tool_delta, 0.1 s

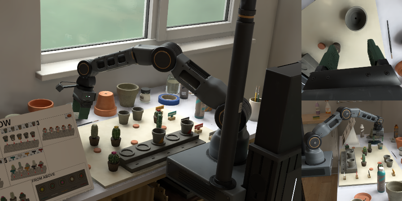R -239 719 1718, -16 98 -9, -47 1 88, 68. Base. Camera 846, 2 35 94, 100 -7 0

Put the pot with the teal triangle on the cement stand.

R532517527501502493500 B500500500
